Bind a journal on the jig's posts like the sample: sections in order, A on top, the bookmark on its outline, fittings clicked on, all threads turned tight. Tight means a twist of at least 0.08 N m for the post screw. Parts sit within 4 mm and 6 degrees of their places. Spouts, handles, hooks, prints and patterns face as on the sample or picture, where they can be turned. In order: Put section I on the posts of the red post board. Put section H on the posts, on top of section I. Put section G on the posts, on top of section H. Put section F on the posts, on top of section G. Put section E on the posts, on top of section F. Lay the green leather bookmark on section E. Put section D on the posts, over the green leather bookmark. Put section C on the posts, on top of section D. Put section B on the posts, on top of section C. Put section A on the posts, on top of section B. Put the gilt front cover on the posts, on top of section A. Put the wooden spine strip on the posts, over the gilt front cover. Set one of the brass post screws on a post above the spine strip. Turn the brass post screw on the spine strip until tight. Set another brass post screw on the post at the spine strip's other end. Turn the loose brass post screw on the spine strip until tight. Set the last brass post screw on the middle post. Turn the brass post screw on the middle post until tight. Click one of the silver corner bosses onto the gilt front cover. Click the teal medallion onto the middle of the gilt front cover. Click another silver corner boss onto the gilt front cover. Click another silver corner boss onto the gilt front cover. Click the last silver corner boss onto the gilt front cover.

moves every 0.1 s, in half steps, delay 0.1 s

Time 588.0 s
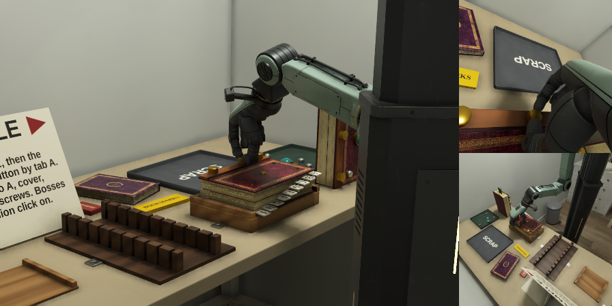C515 R509611649500600500472500596006t522538628i525573631m508554576r487551567e584566562

R500502497500562497500
R500502497498560499500
R500502497500552500500
R500502500500538500500
R500500500498524499500
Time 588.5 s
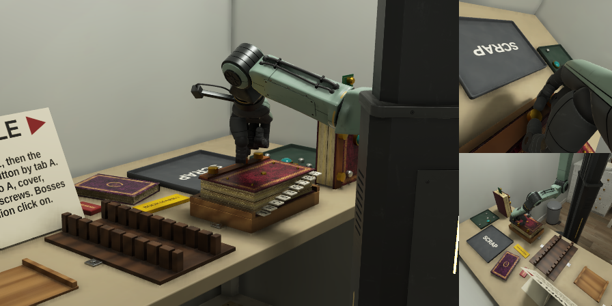C515 R510611649500600501525499597006t522538628i525573631m508554576r487551567e577566568

R500500500498514499500
hold
hold
Rt501505498i500495498r500501500
Rt500501500i500499500r500501500
Rt500499500i500501500r500499500
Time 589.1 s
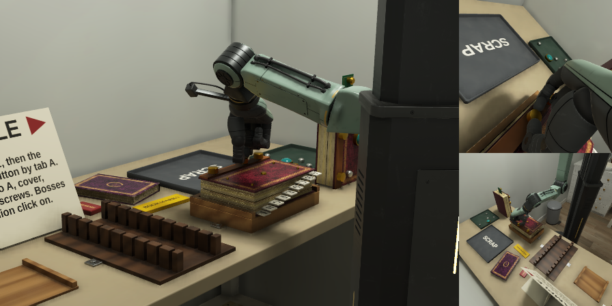C515 R510611649501600500533499594007t522538628i525573631m508554576r487551567e574566570

Rr500499500
Rt500499500i500501500
Rt500499500i500501500
Rt500496501i500503500
Rt500496500
Rt500498500m500500501r500500501
Rt500501500i499501500m500499506r500499506
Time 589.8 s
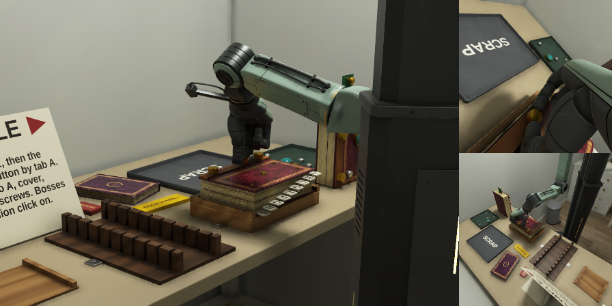C515 R510612649501600500533500594013t522534629i525577631m508554576r487550567e574566570

R500500500500498500500m500498509
R500500500500494500500m500498509r500499507
R500500500500488500500m500500507r500499506
R500500500500478500500m500501505r500499505
R502500501500464500500r500500504
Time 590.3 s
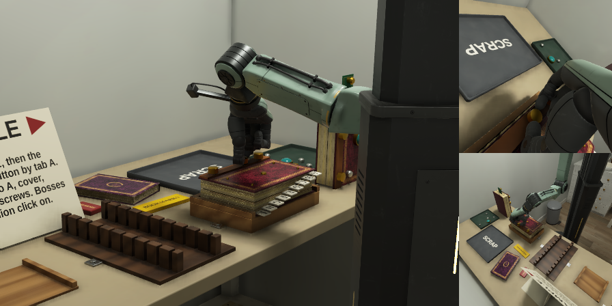C515 R509612649501600500526500597012t522534629i524578631m508552587r487549577e576566569

R502500501502450501500
R502500501502440501500r500500501
R499500502499438502500
R499498502499442502500
R499500502502444501500
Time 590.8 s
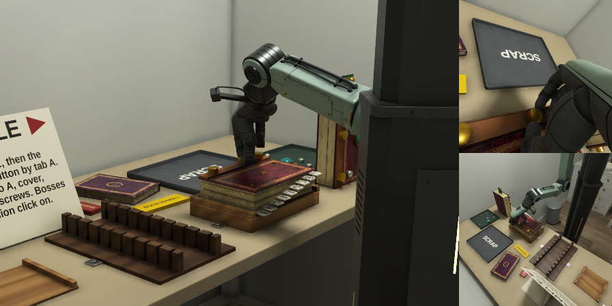C515 R509612649501600500481500598012t522535629i524578631m508553589r487548580e583566564

R499500502502446501500
R500500503502448501500
R502500501500448500500
R500500500500446500500
R499500502500444500500
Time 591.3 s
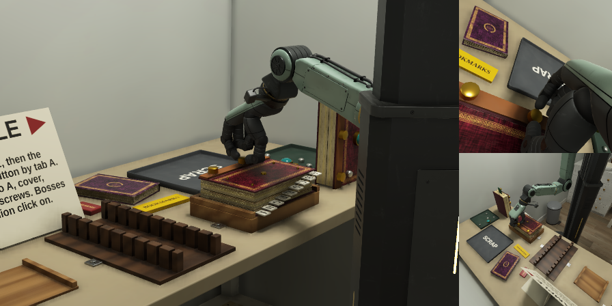C515 R509612649500600501431500572012t522535629i524578631m508553589r487548580e583566562

R499500502500444500500
R499500502499442502500
R497500500498438499500
R497500500498432499500
R497500500498426499500
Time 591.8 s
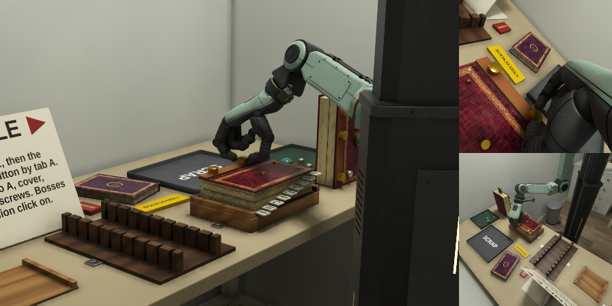C515 R509612649500600501405500530012t522535629i524578631m508553589r487548580e579566569

R499500502500426500500
R500500500498438499500
R500500500498454499500
R498500499498470499500
R498500499498482499500
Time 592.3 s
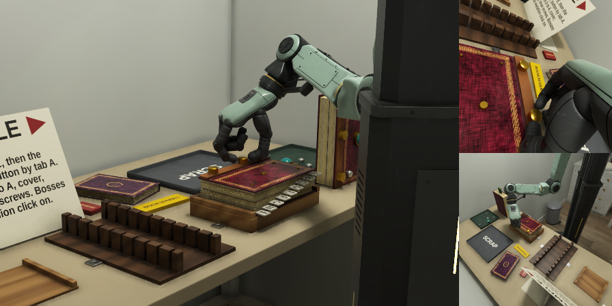C515 R508612650499600501404500470012t522535629i524578631m508553589r487548580e572564585

hold
R500500500500498500500
hold
hold
Rt500503500i500497500
Rt500505500i500495500
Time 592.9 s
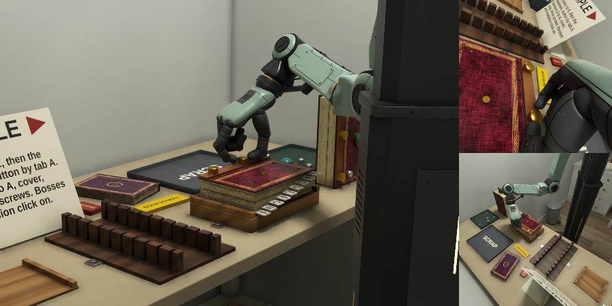C515 R508612649499600501407500462012t522535629i524578631m508553589r487548580e570563588

R502500501500502500500i500495500
R503500500500506500500t500499500i500494500
R500500500500510500500t500500499i500498499
R500500500500518500500t501503498i501495497m500500497r500500497
R503500500500530500500t502508496i502492495m500499496r500500496
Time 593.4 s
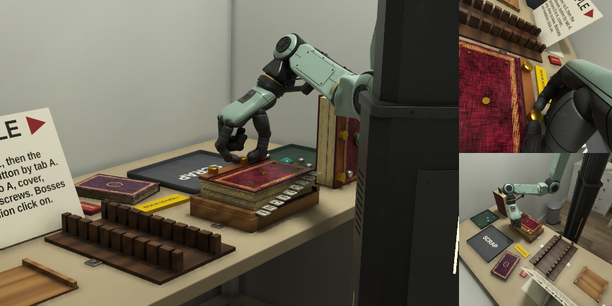C515 R508612649499600501405500468008t522536629i524573631m508553589r487548580e571564586

R503500500500542500500
R503500500500558500500t501509497i501491496m500500496r500500496
R503500500500570500500m500500496
R503500500500572500500m500500496r500500497
R503500500502570501500m500500496r500501497
